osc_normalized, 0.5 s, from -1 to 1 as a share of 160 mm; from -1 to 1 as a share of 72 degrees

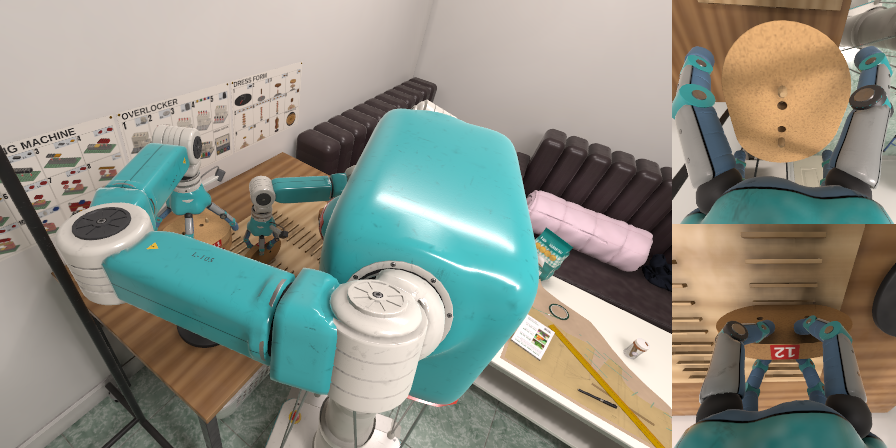R 413 -262 98, 1 1 -100, 89 45 1, 33, tips 0 -23 124, 24 0 123, 0 24 124, -25 0 123. L 454 -17 351, -2 -1 -100, -87 -49 2, 126, tips 0 85 115, 85 0 116, 0 -84 116, -83 0 117. Base. Camera 58 477 917, 13 -75 -65, -95 -28 13

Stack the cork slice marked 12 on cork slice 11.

[-0.026, -0.079, 0.238, 0.000, 0.000, 0.000, 0.82, 0.000, 0.205, -0.161, -0.270, 0.000, -0.234, 0.000, -0.271, -0.240, 0.273, 0.000, -0.233, 0.008, -0.008, 0.253, -0.001, 0.008, 0.014, -1.00, 0.000, -0.045, 0.026, -0.049, 0.000, 0.032, 0.000, 0.061, 0.032, 0.060, 0.000, 0.031, 0.000, 0.000, 0.000]
